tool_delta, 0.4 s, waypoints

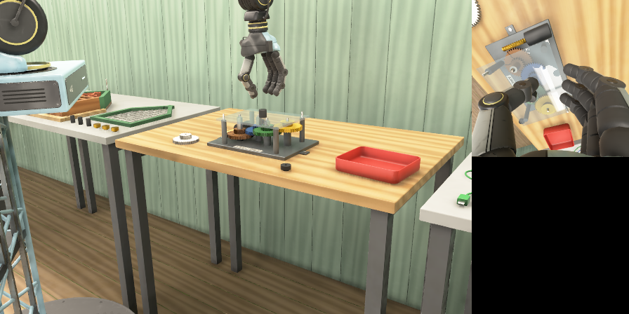R 76 222 1390, 6 100 4, 88 -7 47, 41, tips 0 -33 176, 30 30 178, 0 31 178, -30 30 178. Base. Camera 387, -1 30 95, 100 3 0

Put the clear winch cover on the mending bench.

R441466504501499513500t500500500i500500500m500500500r500500500 B500500500
